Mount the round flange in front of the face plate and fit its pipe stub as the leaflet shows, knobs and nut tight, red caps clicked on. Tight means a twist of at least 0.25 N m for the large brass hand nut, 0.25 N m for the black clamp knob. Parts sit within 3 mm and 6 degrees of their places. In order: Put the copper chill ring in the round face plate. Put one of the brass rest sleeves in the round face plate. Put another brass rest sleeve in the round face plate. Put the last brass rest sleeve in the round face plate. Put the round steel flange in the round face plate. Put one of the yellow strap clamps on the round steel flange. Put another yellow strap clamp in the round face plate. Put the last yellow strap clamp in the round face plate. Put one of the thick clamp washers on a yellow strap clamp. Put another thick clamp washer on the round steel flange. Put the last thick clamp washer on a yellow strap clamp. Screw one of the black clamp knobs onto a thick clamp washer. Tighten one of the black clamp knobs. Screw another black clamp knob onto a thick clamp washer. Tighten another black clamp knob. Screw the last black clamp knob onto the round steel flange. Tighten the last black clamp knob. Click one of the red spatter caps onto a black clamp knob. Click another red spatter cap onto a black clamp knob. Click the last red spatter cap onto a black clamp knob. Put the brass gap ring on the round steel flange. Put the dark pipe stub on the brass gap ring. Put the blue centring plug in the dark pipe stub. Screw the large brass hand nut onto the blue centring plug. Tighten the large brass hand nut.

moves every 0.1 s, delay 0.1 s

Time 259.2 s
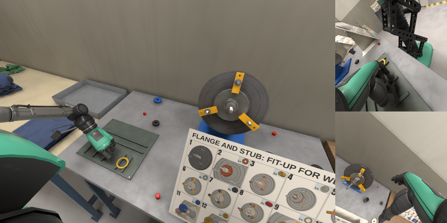C540 R584493317500600500543500591096t515488623i521606624m504606625r487607622l472604602e606497237 L430639339501600501419500558012t517473607i518437608m506457574r490460566l478460559e391542294 E526539

Lm500500497r500500497l501500498
Lt500495499i500504499m500500497l500500497
Lt500496498i501505498m500500497r500500497
Lt500495498i501506498m500500497r500500497l500500498
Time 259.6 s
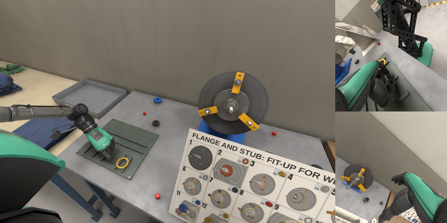C540 R584493317500600500543500591096t515488623i521606624m504606625r487607622l472604602e606497237 L430639340501600501419500558010t518472607i518437608m506456570r490460562l478460556e391542294 E526539

Lt500495497i501507497m500500497l501499498
Lt500494497m500500497r500499497l501499498
L500499500
L500495500i501508497m500500497r500499497l500500498
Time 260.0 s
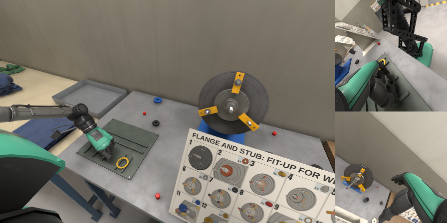C540 R584493317500600500543500591096t515488623i521606624m504606625r487607622l472604602e606497237 L430639340501600501419500558010t518472607i518437607m506456567r490459559l479459554e390542294 E526539

L503489501501500500500
L506484502502502500500m500499498r500499498l500499498
L515479507505505501500
L527476512509508501500
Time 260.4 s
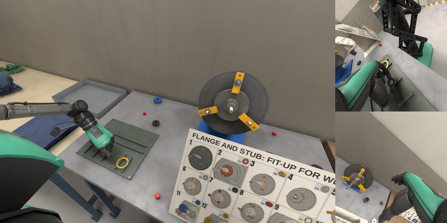C540 R584492317500600500543500591096t515488623i521606624m504606625r487607622l472604602e606497237 L433633341501600504421498561010t518472607i518438607m506456564r490458557l478458552e389540292 E526539

L537473517512511500500t500494496m500499499r500499499
L542473520513512500500
L544474521514513501500
L544474521515513500500
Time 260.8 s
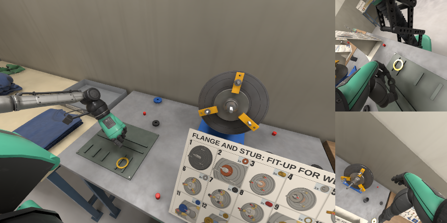C540 R584493317500600500543500591096t515488623i521606624m504606625r487607622l472604602e606497237 L450622350502597523432485572010t518471607i518438608m506455563r490458556l478458551e391540296 E526539

L544474520515513500500
L544475520515514500500
L545475520514513501500
L545474519513512501500e521500522
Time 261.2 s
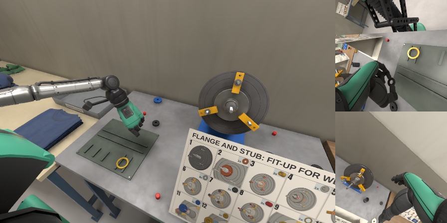C540 R584492317500600500543500591096t515488623i521606624m504606625r487607622l472604602e606497237 L468611359507591542447468579010t518471607i518438608m506455563r490458556l478458551e398541303 E526539

L546473517513512500500e521497521
L547473515512511500500
L547473513511510500500
L547470511510508500500
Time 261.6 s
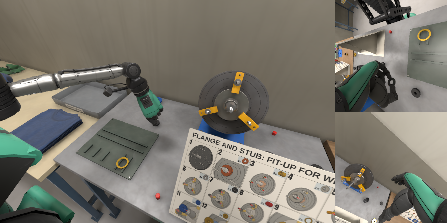C540 R584492317500600500543500591096t515488623i521606624m504606625r487607622l472604602e606497236 L488599366515582555460454579010t518471607i518438608m506455563r490458556l478458551e408540312 E526539

L547470508508507500500
L547469506507506500500
L547469504505505500500e535490518
L548469501504503500500e536488516
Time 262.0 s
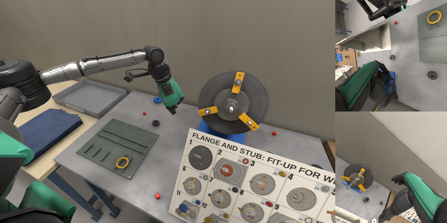C540 R584492317500600500543500591096t515488623i521606624m504606625r487607622l472604602e606497237 L508586369520577561467447578010t518471607i518438608m506455563r490458556l478458551e422538321 E526539

L548468498e539487514
L547468495
L547467493
L547470491
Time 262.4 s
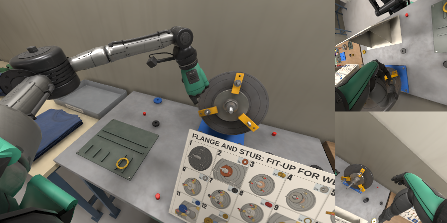C540 R584493317500600500543500590096t515488623i521606624m504606625r487607622l472604602e606498236 L528574368520576562468445577010t518471607i518438608m506455563r490458556l478458551e439533326 E526539

L548472488501501500500
L549476484503502500500e544484501
L549485479506504501500e543484498
L548496473509506503500
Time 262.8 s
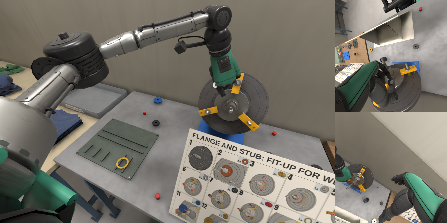C540 R584493317500600500543500591096t515488623i521606624m504606625r487607622l472604602e606497236 L549564361521574564471442576010t518471607i518438608m506455563r490458556l478458551e457526326 E526539

L542508468512508503500
L532522465515510504500
L522531466516511504500
L516536468516512504500
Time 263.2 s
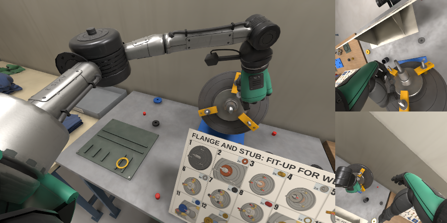C540 R584493317500600500543500591096t515488623i521606624m504606625r487607622l472604602e606498237 L564571348526561575484426566010t518471607i518438608m506455563r490458556l478458551e468527325 E526539

L513539471515512504500e514506497
L513540474515511504500
L514537481513510504500
L514532490510508503500
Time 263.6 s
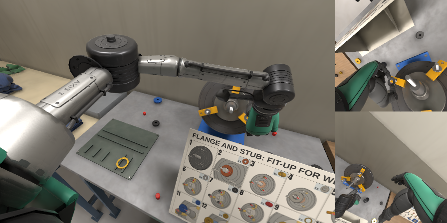C540 R584493317500600500543500591096t515488623i521606624m504606625r487607622l472604602e606498237 L570587338535546581499413550010t518471607i518438608m506455563r490458556l478458551e476530323 E526539

L511523500507505502500
L507514505503503501500
L504506507
L501502504
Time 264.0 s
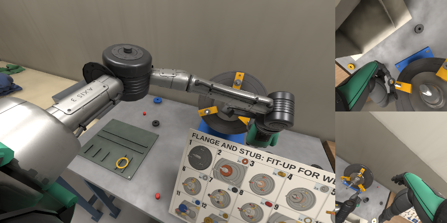C540 R584493317500600500543500591096t515488623i521606624m504606625r487607622l472604602e606497236 L574593339538542582503410544010t518471607i518438608m506455563r490458556l478458551e479534321 E526539

L500501502
hold
hold
hold
hold
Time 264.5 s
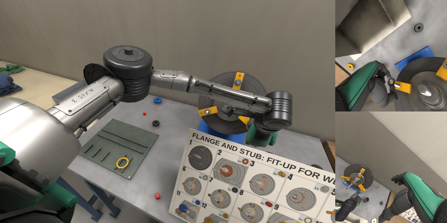C540 R584493317500600500543500591096t515488623i521606624m504606625r487607622l472604602e606498237 L574594340538542582503410544010t518471607i518438608m506455563r490458556l478458551e479534321 E526539

L501499502
L503499504500501500500
L504500505
L503502505
L502502505
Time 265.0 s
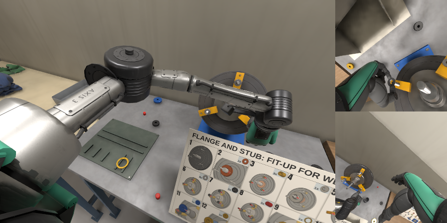C540 R584493317500600500543500590096t515488623i521606624m504606625r487607622l472604602e606498237 L575594341539542582503410544010t518471607i518438608m506455563r490458556l478458551e480534321 E526539

L501502504
L502502503
L502501502
L501500501
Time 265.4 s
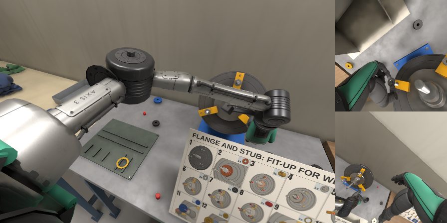C540 R584493317500600500543500591096t515488623i521606624m504606625r487607622l472604602e606498237 L576595343539542582503410544010t518471607i518438608m506455563r490458556l478458551e481535321 E526539

hold
hold
L503503505
L505506511
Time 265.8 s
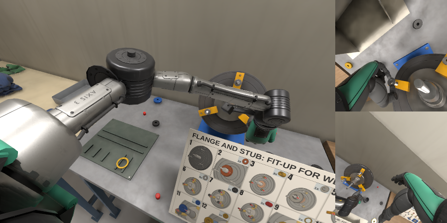C540 R584493317500600500543500591096t515488623i521606624m504606625r487607622l472604602e606498237 L576595344539542582503410544010t518471607i518438608m506455563r490458556l478458551e481535321 E526539

L506507513t499494496
L505506511
L504504508
L503503506
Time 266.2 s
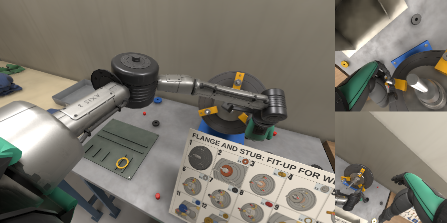C540 R584493317500600500543500591096t515488623i521606624m504606625r487607622l472604602e606498237 L578598348539542582503411545010t518471607i518438608m506454562r490458556l478458551e483537320 E526539

hold
hold
hold
hold
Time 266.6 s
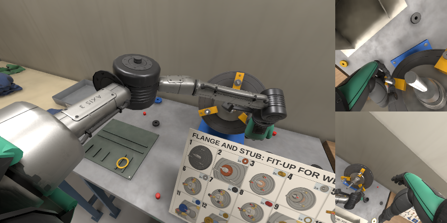C540 R584493317500600500543500591096t515488623i521606624m504606625r487607622l472604602e606498237 L579598349539542582503410544010t517471607i518438608m506455562r490458556l478458551e483538320 E526539

Lt499496498i501505498
Lt500499499i501502499
Lt500501500i500499500
Lt500502500
Lt500503500i499498500
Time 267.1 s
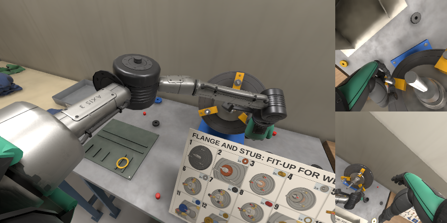C540 R584493317500600500543500591096t515488623i521606624m504606625r487607622l472604602e606498237 L579598349539542582503410544011t517471607i518437608m506455563r490458556l478458551e483538320 E526539

L500500501t500503500i500497500
Lt499506500i499493500m500500502r500501501l500501501
Lt499508500i499488500m500499504r500503503l500502504
Lt499505500i498489500m500501507r500502506l500501503
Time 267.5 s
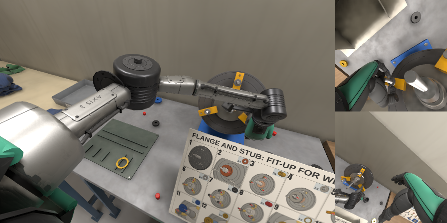C540 R584493317500600500543500591096t515488623i521606624m504606625r487607622l472604602e606498237 L579598349539542582503410544019t517477607i517432608m506455564r490458557l478459552e483538320 E526539

Lt500501500i499496500m500502511l501502503
L499499499i500501500m500502509r500500503l501501504
L496496493m500500508r500500502
L494492487i500502500r500500502l500500503e493492503
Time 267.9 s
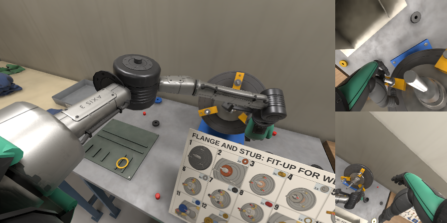C540 R584493317500600500543500591096t515488623i521606624m504606625r487607622l472604602e606498236 L578598349539542582503410544024t517480607i516425608m506457575r490460563l479461557e483537320 E526539

L493491484i500501500m500500503r500500502e494490503
L493493486m500500498r500500502
L496497492m500500496
L499498498m500500496
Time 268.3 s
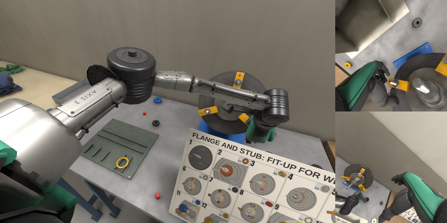C540 R584492317500600500543500591096t515488623i521606624m504606625r487607622l472604602e606497237 L576595343539542582503410544023t517479607i516427608m506456577r490460565l479461559e481534321 E526539

hold
Lr500500501
hold
Lt500502504i500497506m500500504
Lt502510513i501487515m499495523
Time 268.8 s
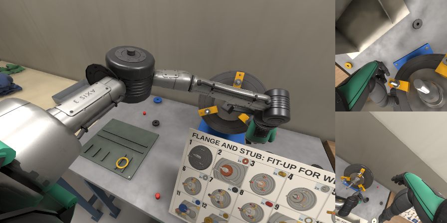C540 R584492317500600500543500591096t515488623i521606624m504606625r487607622l472604602e606497237 L576595343539542582503410544023t517480607i516426608m506456575r490460566l479461559e481534321 E526539

Lt500521516i503476515m498472543
Lt499527511i507477509m498449542
Lt500520504i506484502m499447524
Lt498511499m503468505
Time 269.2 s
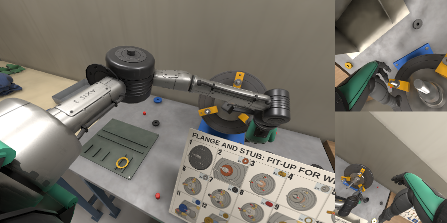C540 R584492317500600500543500591096t515488623i521606624m504606625r487607622l472604602e606497237 L576595343539542582503410544082t517505625i521399625m504418624r490460566l479461559e481534321 E526539

Lm502485500
Li501499500
L499498498500499499500t499497501i501502501m501504500
L495493493496497499500t500491501i500508501m500512500
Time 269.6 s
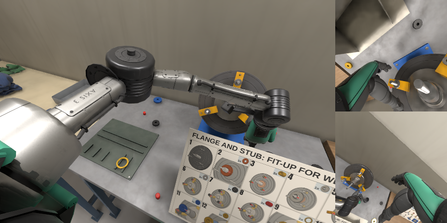C540 R584492317500600500543500591096t515488623i521606624m504606625r487607622l472604602e606497237 L576595343539542582503410544096t515512623i524395624m506395625r490460566l479461559e480534321 E526539

L490487487492494499500t500489501i500512501m500512500
L485480484489490497500t500488500i500511500m500512500
L481475483487488496500t500489500i500510500m500511500
L478472485487487495500t500490500i500509500m500505500
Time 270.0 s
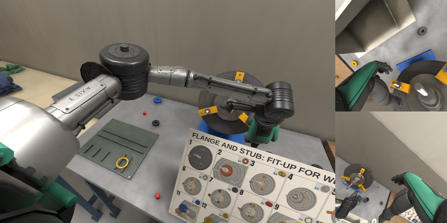C540 R584492317500600500543500591096t515488623i521606624m504606625r487607622l472604602e606497236 L572590338534549580497415553077t515500625i524407626m506409625r490460566l479461559e477532322 E526539

L476470487488486494500t500495500i500504500m500504500
L475470488488486494500t500497500i500503500
L475470489487486494500t500493500i500502500m500505500r500500499e473491505
L474472491487486494500t500499500i500501500m500501500r500499500e472492504
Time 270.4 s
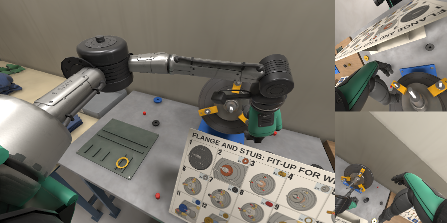C540 R584492317500600500543500591096t515488623i521606624m504606625r487607622l472604602e606497237 L560577331523562575476429566059t515490625i524415626m506417625r490460566l479461559e464528325 E526539

L474474493488487494500t500495500i500503500m500502500r500500499e472494503
L473480497487487494500t500503500i500501500m500498500r499500500e470497502
L471487501487487495500e469502501
Re499500500 L470495507486487495500t500503500i500499500r500500501
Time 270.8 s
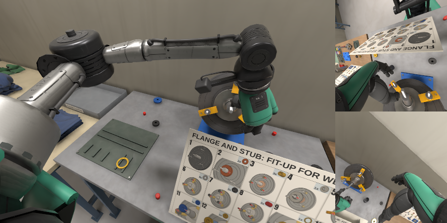C540 R584493317500600500543500590096t515488623i521606624m504606625r487607622l472604602e606498237 L551569329516572567460442571054t515487625i524418626m506418625r490460566l479461559e455527327 E526539

L469503511485487496500e464513499
L468513517485488497500e464514497
L468517523485489497500e463512494
L467529526485491497500
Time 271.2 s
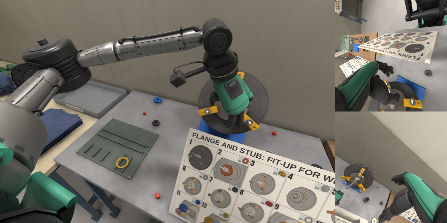C540 R584492316500600500542500591096t515488623i521606624m504606625r487607622l472604602e606497236 L536571334510585552442463572058t515489625i524417626m506417625r490460566l479461559e436533325 E526539

L469534528486492498500
L472538529486493499500
L475540528486494499500
L479544525487496500500
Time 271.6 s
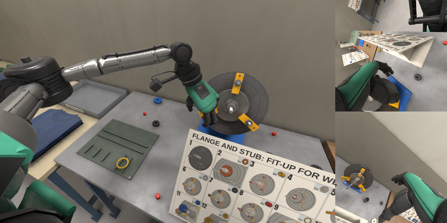C540 R584493317500600500543500590096t515488623i521606624m504606625r487607622l472604602e606498236 L523586345508594533433480571058t515489625i524417626m506417625r490460566l479461559e427542322 E526539

L484548520487498501500
L492550511487501502500e512519501
L501552502488504503500e522520503
L510550494490507504500e531520504
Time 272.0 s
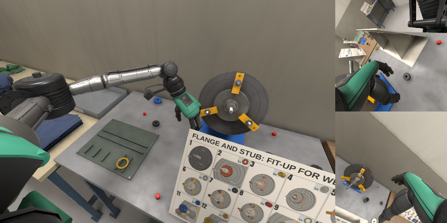C540 R584493317500600500543500591096t515488623i521606624m504606625r487607622l472604602e606497236 L518606351506599514432493573058t515489625i524417626m506417625r490460566l479461559e432550323 E526539

L516545489492508504500
L515537488494507503500
L512529490496506502500
L507520494498504502500
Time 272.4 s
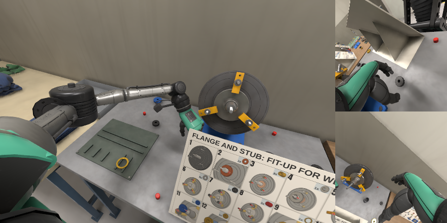C540 R584493317500600500543500591096t515488623i521606624m504606625r487607622l472604602e606497236 L523625347502600502441499580058t515489625i524417626m506417625r490460566l479461559e444558323 E526539

L503513497
L501507499
L500503500500500500500
hold
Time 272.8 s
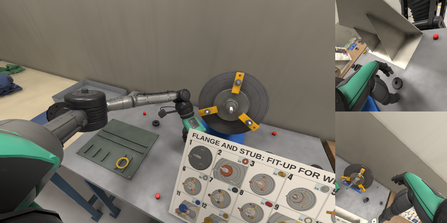C540 R584493317500600500543500591096t515488623i521606624m504606625r487607622l472604602e606497236 L524630345500600501443499582058t515489625i524417626m506417625r490460566l479461559e447560322 E526539

hold
hold
L501505497t500495500i500504500m500505500
L501511495500500499500
L501515496i500504500m500505500
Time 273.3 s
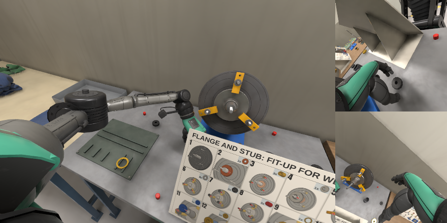C540 R584493317500600500543500591096t515488623i521606624m504606625r487607622l472604602e606497236 L525631345500600501443500582053t515487625i524419626m506419625r490460566l479461559e448561322 E526539

L500514499t500496500i500505500m500505500
L500510499t500496500i500505500m500505500
L500505500t500496500i500506500m500505500
Lt500496500i500506500m500505500
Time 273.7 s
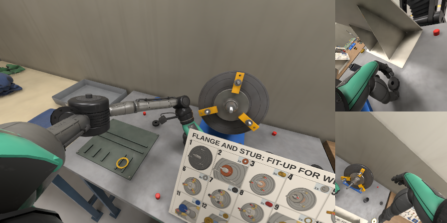C540 R584493317500600500543500590096t515488623i521606624m504606625r487607622l472604602e606497236 L525636344501600501443500582042t515482625i524425626m506426625r490460566l479461559e449563321 E526539

Lt500496500i500506500m500505500
Lt500495500i500506500m500505500
Lt500495499i500503499m500502499
Lt501484496i499507497m500506497r500500498l500499498
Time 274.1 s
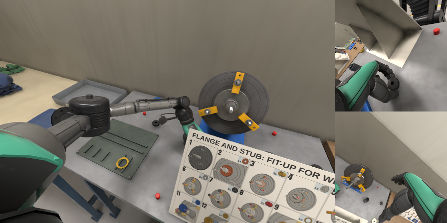C540 R584493317500600500543500591096t515488623i521606624m504606625r487607622l472604602e606497236 L525637344501600501443500582035t515480625i524431626m506430626r490460566l479461559e449563321 E526539

Lt502473492i498512496m500511495r500500497l501500497
L500499500t503471491i498514496m500513495r500500497l501499497
L499491501i498515496m499514495r500500497l501499498
L496482504502500499500r500500497l500500498e491489504
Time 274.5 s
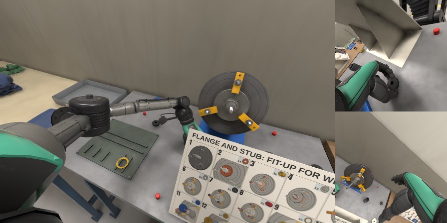C540 R584493317500600500543500591096t515488623i521606624m504606625r487607622l472604602e606497236 L525636344501600501443500582032t515477624i524431625m506430625r490460563l479460556e448563321 E526539

L488479516507500498500r500500497l500500498e482484505
L480481527513500497500r500500497l500500498
L474483534516500496500t502476493i499513497m500512496r500500497l500499498
L474483536517500495500t501481495i499511498m501510497r500499497l500499498
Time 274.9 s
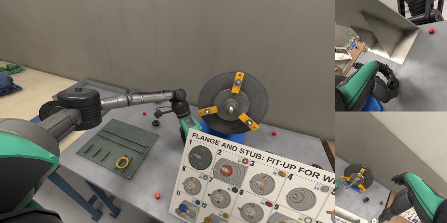C540 R584492317500600500543500591096t515488623i521606624m504606625r487607622l472604602e606497236 L519628353504599514443491581032t515477624i523431625m505430625r490460560l479460554e438556323 E526539

L477484531518500495500l500499498
L483483523518500495500
L491480514517500494500r500499499l500499499
L498478505517500493500
